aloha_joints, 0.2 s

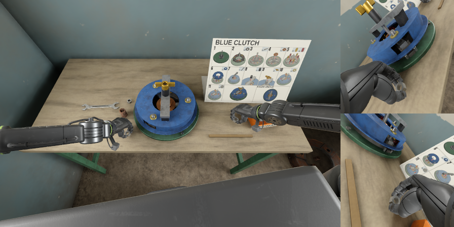R joints 77 81 -122 105 54 -11 23, 410 -372 848, 0 0 -100, 90 43 0, 15, tips 13 24 104, 20 51 105, 5 53 105, -8 34 51, -17 33 46. L joints 73 52 -118 116 21 -34 63, 421 134 850, -1 0 -100, -77 64 0, 17, tips 13 -22 105, 20 -51 106, 5 -52 106, -8 -34 51, -17 -33 46. Torso joints 802. Base. Camera 121 -12 1457, 52 -8 -85, -16 -99 0
[1.283, 0.902, -2.065, 2.017, 0.368, -0.586, 1.097, 0.21, 0.013, -0.022, 0.105, 0.020, -0.051, 0.106, 0.005, -0.052, 0.106, -0.008, -0.034, 0.051, -0.017, -0.033, 0.046, 1.337, 1.421, -2.137, 1.839, 0.935, -0.187, 0.402, 0.19, 0.013, 0.024, 0.104, 0.020, 0.051, 0.105, 0.005, 0.053, 0.105, -0.008, 0.034, 0.051, -0.017, 0.033, 0.046, 0.802, 0.000, 0.000, 0.000]

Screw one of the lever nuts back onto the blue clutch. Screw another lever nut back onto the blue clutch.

[1.346, 0.882, -1.998, 2.132, 0.456, -0.781, 1.170, 0.02, 0.013, -0.031, 0.102, 0.019, -0.047, 0.104, 0.005, -0.045, 0.103, -0.008, -0.034, 0.049, -0.017, -0.033, 0.045, 1.396, 1.391, -2.093, 1.927, 0.953, -0.314, 0.412, 0.01, 0.014, 0.037, 0.100, 0.019, 0.044, 0.103, 0.005, 0.046, 0.102, -0.008, 0.034, 0.049, -0.017, 0.033, 0.044, 0.802, 0.000, 0.000, 0.000]
